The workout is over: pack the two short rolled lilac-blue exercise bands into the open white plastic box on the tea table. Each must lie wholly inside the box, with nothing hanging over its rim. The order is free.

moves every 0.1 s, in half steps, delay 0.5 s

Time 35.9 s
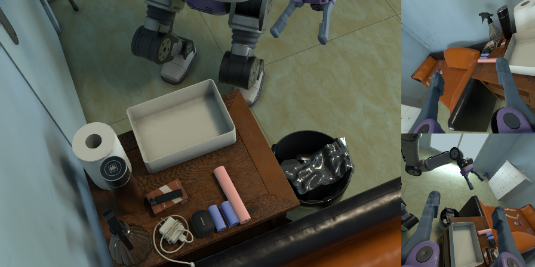C561 R457690449595531494502476403100e366716507 L534722422459526413419533548100e554762529

hold
R500504500 L500504500
R500514500e500514500 L500514500e500514500
R500528500e500530500 L500528500e502530498
R500542500e500540500 L500540500e500540500
R500550500e500546502 L500550500e496542506
R500550500e500548504 L500552500e494542508
R500544500e500542502 L500544500e498540502
R500538500e500538500 L500538500e500540500
R500538500e500538500 L500538500e502538498
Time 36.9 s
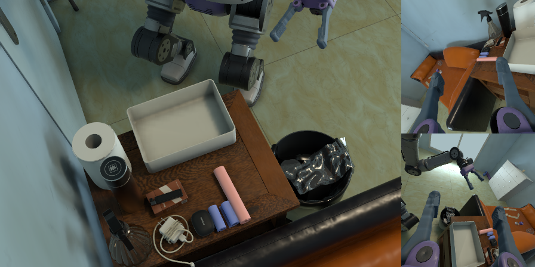C561 R457696449595531494502476403100e366722507 L533728422459526413419533548100e554768529

R500538500e500538500 L500538500e502540498
R500540500e500540500 L500540500e502540498
R500538500e500540500 L500538500e500540498
R500538500e500538500 L500538500e500540498
R500538500e500538498 L500536500e502540498
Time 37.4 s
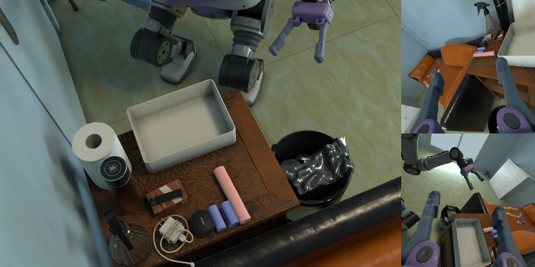C561 R457709449595531494502476403100e366734508 L533741422459526413419533548100e553779530

R500530500e500534498 L500530500e506540492
R500518500e500524496 L500518500e506530490
hold
hold
hold
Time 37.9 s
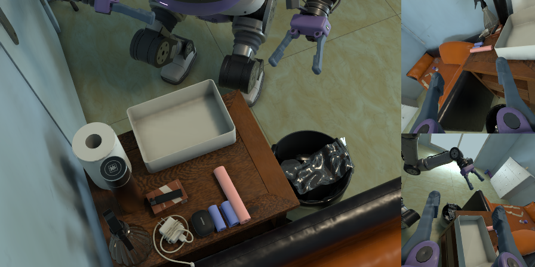C561 R457720449595531494502476403100e366746508 L533752422459526413419533548100e553790530

hold
hold
L491512468506510500480
L482522431514520498500
L475528413518522497500
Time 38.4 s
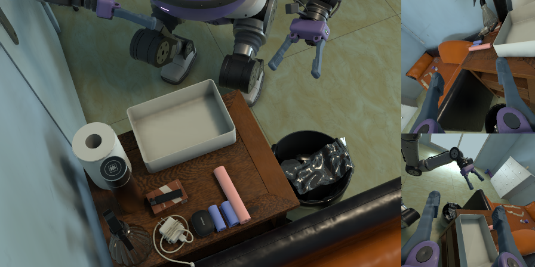C561 R457722449595531494502476403100e366748507 L533754422459526413419533548100e554794529

L471528407520522497500
L467526405520524497500
L467526405518522497500
L463524405518518497500
L459524407518518495500
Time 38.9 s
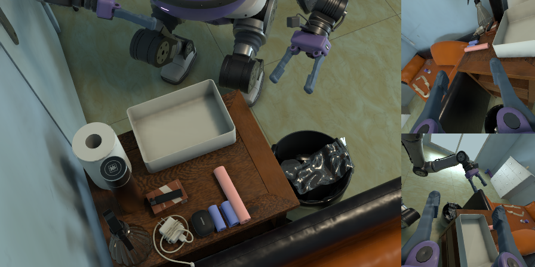C561 R457722449595531494502476403100e366748507 L530758409449534421426529560080e561792514

L457524409518516495500
L453524410518514495500
L449526410518514493500
L445528414516514493500
L438532420516512491500
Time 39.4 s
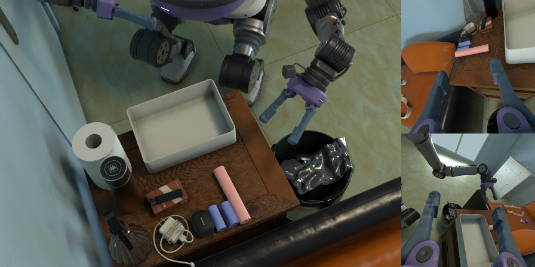C561 R457722449595531494502476403100e366748507 L520765382436549440441519578080e564781483

L432536428516510491500
L436536444512508488500
L447536460510506488500
L469522479
hold
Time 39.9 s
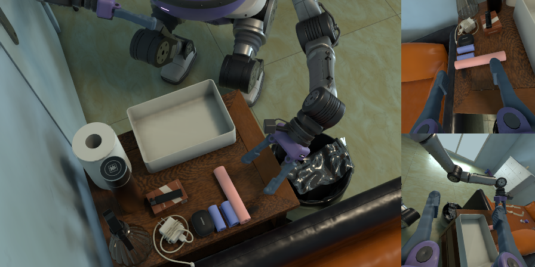C561 R457722449595531494502476403100e366748507 L505773358433562459453508588080e550765457

L498502500
hold
L494504498500500498500
L478516493502500496500
L460528489504500494500
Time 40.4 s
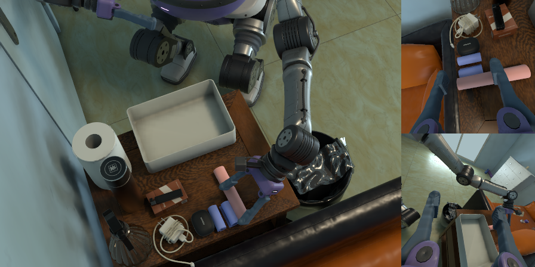C561 R457722449595531494502476403100e366748507 L494780349435569467458503591080e537753446

L460534485504502492500
L468534485502502492500
L476528489502500496500
L482520493
L492510496
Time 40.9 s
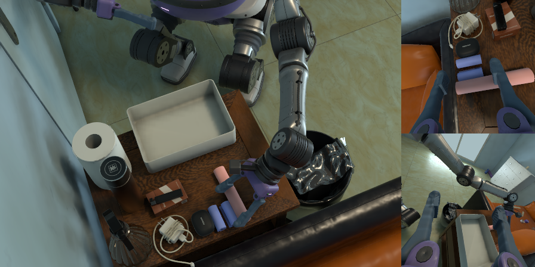C561 R457722449595531494502476403100e366749507 L490784348437571469458503591080e533751445

hold
hold
L500500500500500498477
hold
hold
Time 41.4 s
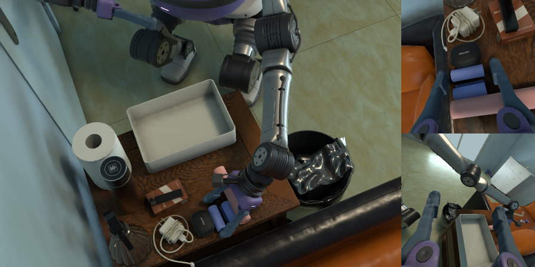C561 R457722449595531494502476403100e366748507 L484790345439574470459503591080e525742441

hold
L500500500500500500497
hold
hold
hold
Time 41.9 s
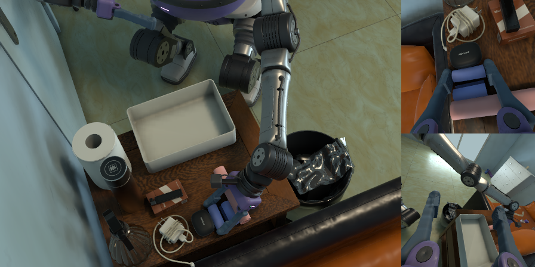C561 R456722449595531494502476403100e366748507 L484790345440575470459503591057e525742441

L496482498
L488462496
L480440501500500498500
L470430513502502494500
L461434537504504488500
L448442562504506486500
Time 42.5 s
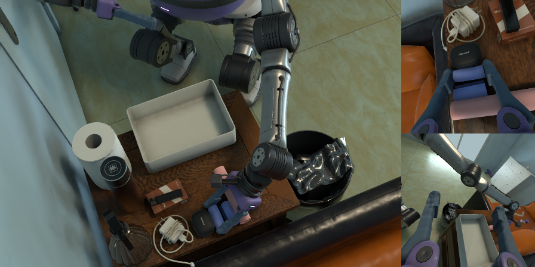C561 R457722449595531494502476403100e366749507 L483789345440575470459503591055e525741441

L448460578504506488500
L449472586504506490500e511546520
L451482593504508492500
L453488595502508492500
L453498597502506492500
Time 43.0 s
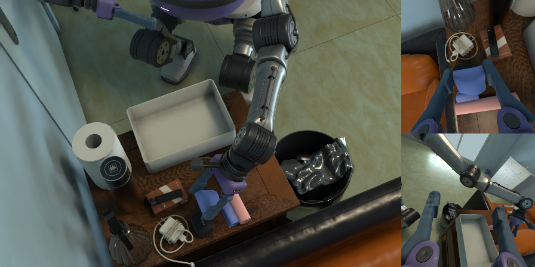C561 R457722449595531494502476403100e366749507 L474772353446580473461505592055e525746442

L457508595502506492500
L461518585502506492500
L468522569500504492500
L481516539
hold
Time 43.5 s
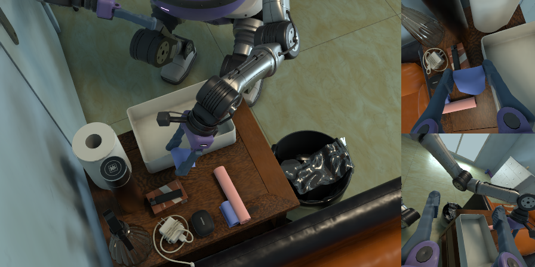C561 R457722449595531494502476403100e366748507 L460766378452585477467506594055e526759449

L500502500502502500500
hold
hold
L487526522498500496500
L475552539498500492500e501528522
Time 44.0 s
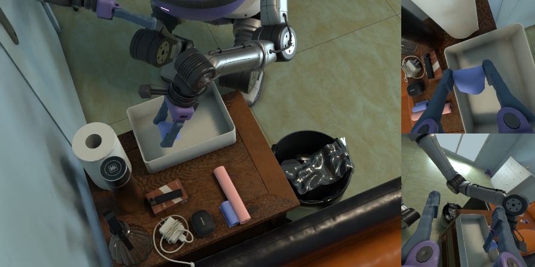C561 R457722449595531494502476403100e366748507 L454770393456587478469508595055e525766453

L473566533e503530524
L480566515
L486556506498500500500
L490538500498500500521
L496518498
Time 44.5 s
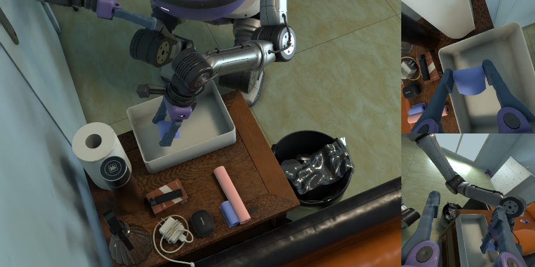C561 R456722449595531494502476403100e366749507 L451776397458588478471509595055e525769455

hold
hold
hold
L500500500
hold
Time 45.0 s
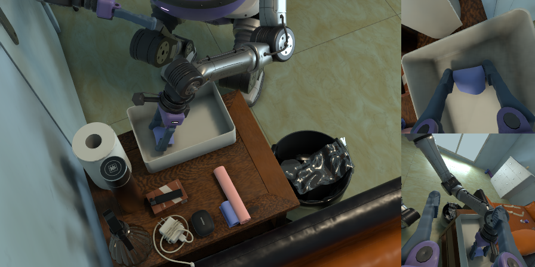C561 R457722449595531494502476403100e366748507 L447789399459588478471510595062e525773459

hold
hold
hold
L510468500
L522434499
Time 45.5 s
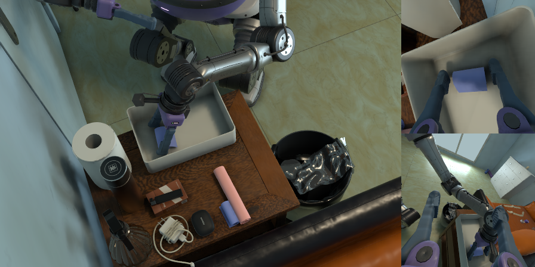C561 R457722449595531494502476403100e366749507 L447789399459588478470510595076e525773460

L536420487500498504500
L547424473500496508504
L559440454500496510500e533472479
L568458440500496508500e537470479
L572478430502494508500
L570490428502494506500
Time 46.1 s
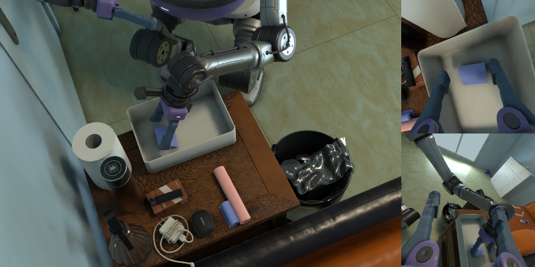C561 R456722449595531494502476403100e366749507 L452777398458588477469510595076e526770457

L570498426500496506500
L570502424498496506500
L570510424500494506500
L566514424500494506500
L566520424498494506500
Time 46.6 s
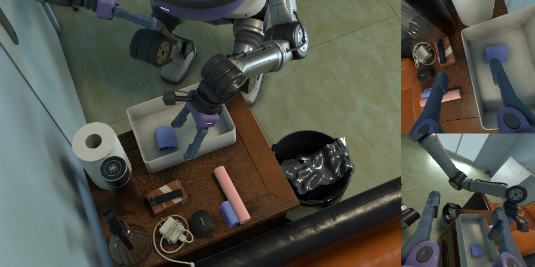C561 R457722449595531494502476403100e366749507 L470767382452584476464507593080e535763452

L560528426498494506500
L542536437498494508500
L521540453498494508500
L507528476498494504500
L500510494
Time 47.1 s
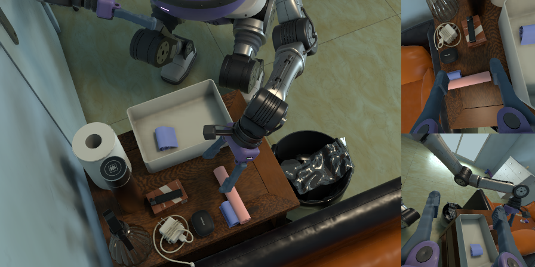C561 R457722449595531494502476403100e366748507 L490770360448581474460504592080e538754447

L500502500498500500500
hold
hold
L488524494502500498500
L476548489506502494500
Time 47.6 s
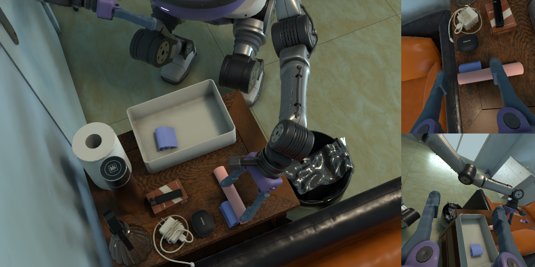C561 R457722449595531494502476403100e366748507 L496777350445578470456503590080e536749444

L474552489506502494500
L480544491504502496500
L486534494
L488524494
L494512496
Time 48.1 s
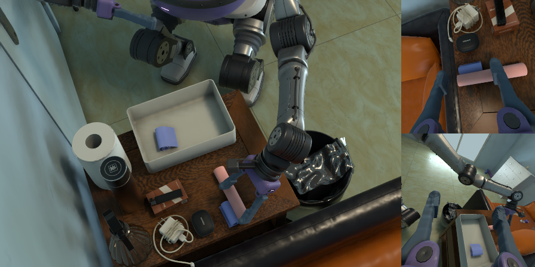C561 R457722449595531494502476403100e366748507 L493783349446579473457502590080e533747443

L498504500
hold
L500500500500500500477
hold
hold
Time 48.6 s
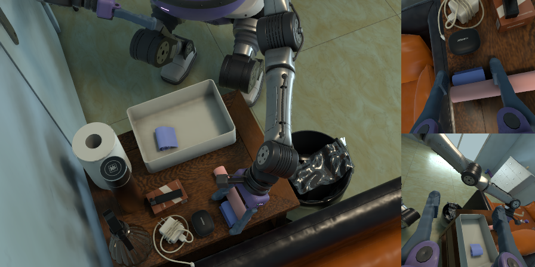C561 R457722449595531494502476403100e366748507 L490791347447581475458501591080e526741441

hold
hold
hold
hold
hold
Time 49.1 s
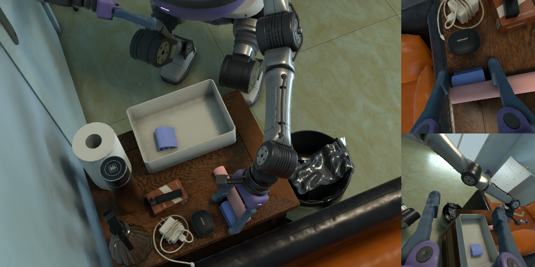C561 R457722449595531494502476403100e366748507 L489791347447581475458501591058e526741441

L494498496498500504500
L486492492496500510495
L482484491496500512500
L484478494494500512500
L486468494494500510500
L488458498
L484442511500502498500
L477436529502506492500
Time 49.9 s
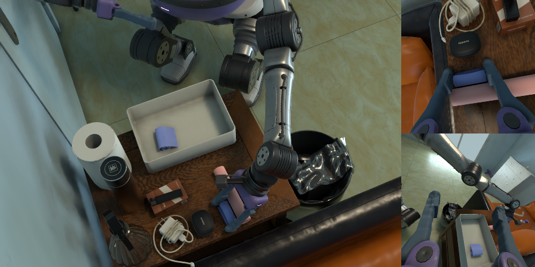C561 R457722449595531494502476403100e366749507 L488790346443577473458500591057e526740440

L468440551504506488500e518532513
L466454573504506486500
L463468587502506488500
L465476591500504490500
L467486593500504490500
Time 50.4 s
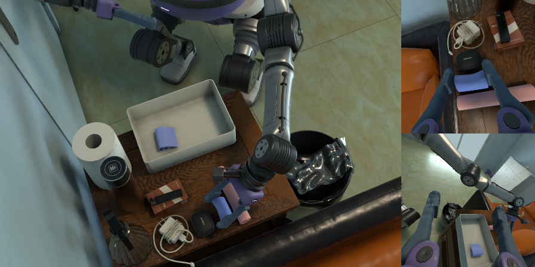C561 R457722449595531494502476403100e366748507 L483777347440575472459502591053e527745442

L469494595502504492500
L471502597502504492500
L471510595502504492500
L473518585502504492500
L478522567500502492500
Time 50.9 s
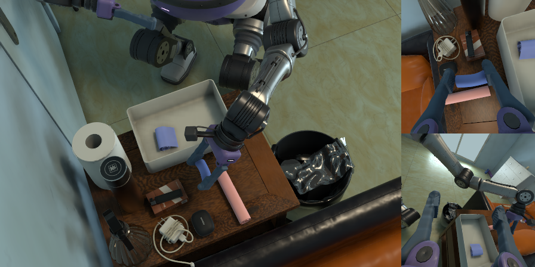C561 R457722449595531494502476403100e366749507 L474767369448582475463505593053e533759449

L487516538
L496506512
L500502500502502500500
hold
L500500500
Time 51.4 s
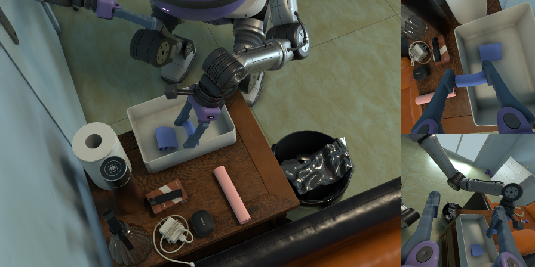C561 R457722449595531494502476403100e366749507 L466769394454586476466508594053e535769456

hold
hold
hold
hold
hold
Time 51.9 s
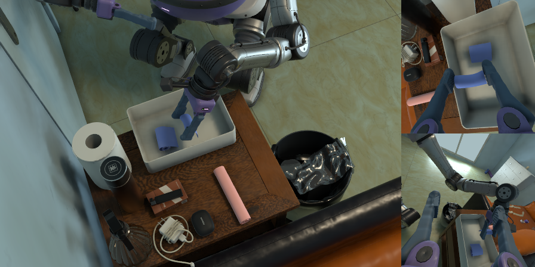C561 R457722449595531494502476403100e366749507 L465770397455586477467508594053e535770457

hold
L489526524500500494500e506510510
L481554543500502490500
L481566533
L484566515
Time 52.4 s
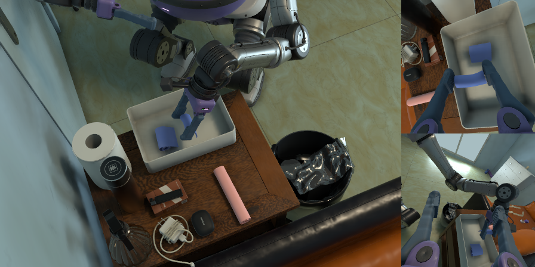C561 R457722449595531494502476403100e366749507 L465770397455586477467508594053e535770457

L486554506500500500500
L492538500498500500523
L496520498
L500506498500500500500
hold
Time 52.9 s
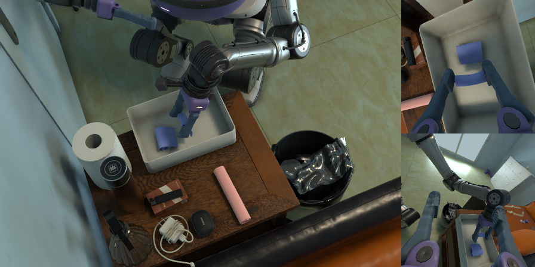C561 R457722449595531494502476403100e366749507 L462782403459588477468510594053e535776462

L500498500
hold
hold
hold
hold
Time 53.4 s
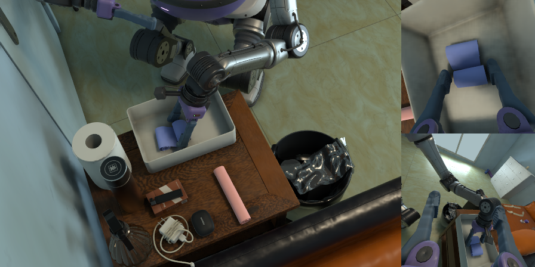C561 R457722449595531494502476403100e366749507 L460789404459588477468510594076e535777464

hold
L502494500
L508468504
L514438508
L516420508e501472472
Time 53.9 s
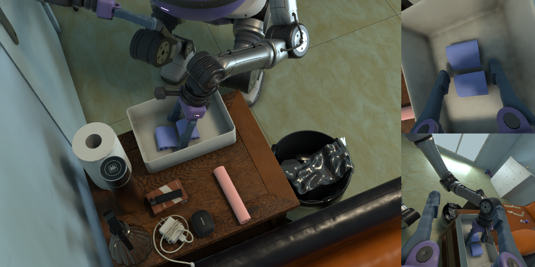C561 R457722449595531494502476403100e366749507 L460789404459588477468510594076e535777464

L514414508e499466468
L512418506
L510430506
L506460504
L502488500
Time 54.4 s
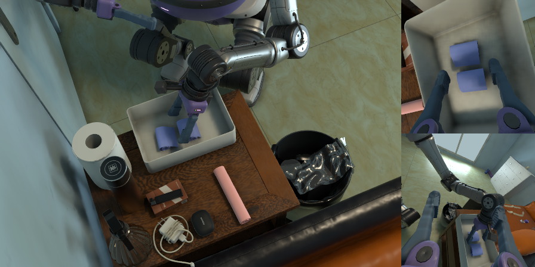C561 R457722449595531494502476403100e366749507 L462779405459588476468510594076e536774461

hold
hold
hold
hold
hold
